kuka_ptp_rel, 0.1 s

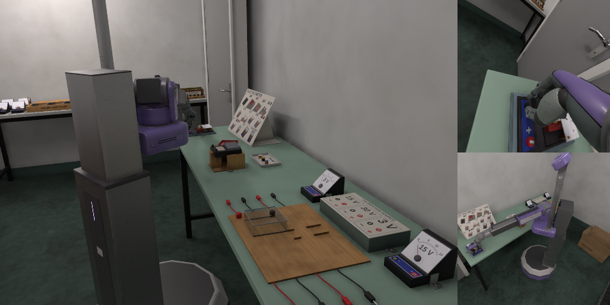R joints -43 79 257 -11 -43 20, 662 567 46, -1 0 -100, 87 50 -1, 13, tips 15 33 121, 24 61 123, 6 61 123, -8 30 72, -16 30 63. Torso joints 696. Base. Camera -777 -1274 606, 67 68 -31, 71 -71 -4

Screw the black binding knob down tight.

PTP_REL {A1 -1.30, A2 0.13, A3 9.4, A4 -5.49, A5 -5.07, A6 12.34}
GRIP(0.1)
SET_ring({ring_x 0.0, ring_y -0.3, ring_z -1.1})
SET_little({little_x -0.2, little_y 0.0, little_z -1.0})
